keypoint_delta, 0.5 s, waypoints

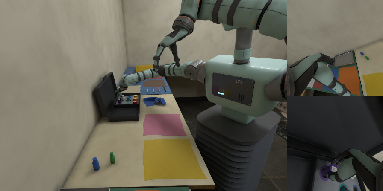R -222 487 1125, 1 100 0, -82 1 58, 22, tips 13 22 104, 18 55 105, 3 58 105. L 74 99 493, 0 100 0, 83 0 56, 81, tips 13 10 103, 18 -89 104, 3 -90 105. Base. Camera 548, -2 38 93, 100 4 0

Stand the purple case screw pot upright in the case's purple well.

R501508500487500508511500491t501513496i499492498m500495498 L500500500 B500500500
